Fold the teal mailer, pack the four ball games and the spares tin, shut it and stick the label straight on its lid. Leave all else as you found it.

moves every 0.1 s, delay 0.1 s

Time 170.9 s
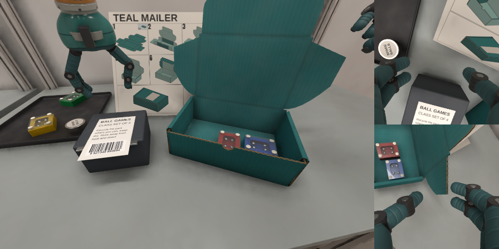C536 R568502319473585545544469584038t500472645i512527646m488527646e615428228 L447532340492598519593500538072t500545646i512456647m488456647e400433296 E516537

L454503528500516500500e478507488
L453503529501515500500e481509490
L453504529501515500500
L453504530500516501500
L454503530500516501500
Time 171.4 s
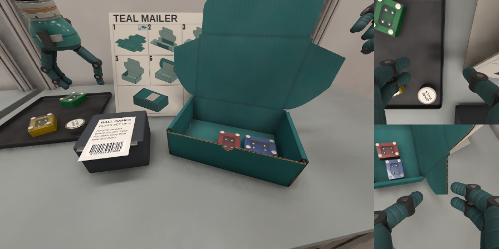C536 R568503319473585545544469584038t500472645i512527646m488527646e615428228 L422534355498598521600499510072t500545646i512456647m488456647e387439289 E516537

L454504529501516500500
L453505529501515500500
L460514525500513500500
L472530518500510500500
L484532511501506500500
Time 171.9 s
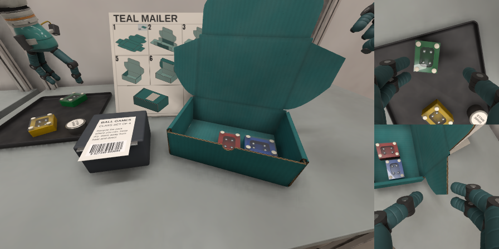C536 R568502319473585546544469584038t500472645i512527646m488527646e615428228 L399539370504598520599499484072t500545646i512456647m488456647e385449290 E516537

L494517504
L499503501
hold
hold
L500513501500500501500t500496500i500504500m500505500
